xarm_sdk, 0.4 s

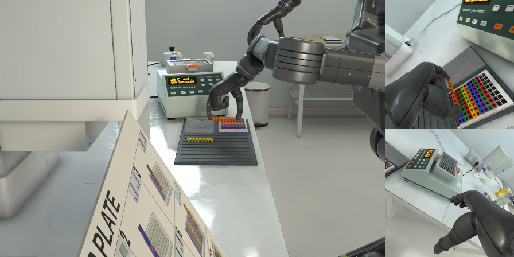R 344 -344 1060, 0 0 -100, 100 0 0, 96, tips 15 -12 123, 21 106 124, 4 106 125, -13 107 122, -28 104 102. L 507 18 900, 0 0 -100, -100 0 0, 46, tips 14 -5 124, 15 -88 125, 6 -44 68, -10 -41 61, -21 -40 55. Base. Camera 538 1297 1280, 5 -95 -31, -100 -4 -1
right.set_servo_cartesian([344.0, -343.5, 1059.6, -179.9, -0.1, 90.0])
right.set_gripper_position(850)
right.move_thumb(15.0, -12.0, 123.1)
right.move_index(21.1, 105.6, 124.2)
right.move_middle(4.0, 106.3, 125.3)
right.move_ring(-12.5, 106.7, 121.6)
right.move_little(-28.1, 104.4, 102.2)
left.set_servo_cartesian([506.5, 17.8, 900.3, -179.9, 0.0, -90.3])
left.set_gripper_position(406)
left.move_thumb(14.5, -4.9, 124.0)
left.move_index(14.7, -87.7, 125.2)
left.move_middle(6.2, -43.9, 68.4)
left.move_ring(-9.7, -40.9, 60.8)
left.move_little(-21.3, -40.5, 54.7)
base.move(0.0, 0.0, 0.0)

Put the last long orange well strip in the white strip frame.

right.set_servo_cartesian([344.0, -343.5, 1059.3, -180.0, -0.1, 90.0])
right.move_thumb(14.9, -12.0, 123.1)
left.set_servo_cartesian([480.1, -52.8, 895.6, -180.0, -0.1, -90.4])
left.set_gripper_position(277)
left.move_thumb(14.6, -10.0, 124.1)
left.move_index(14.9, -83.4, 125.4)
left.move_middle(6.2, -43.8, 69.0)
left.move_ring(-9.8, -41.1, 60.6)
left.move_little(-20.9, -40.5, 54.6)
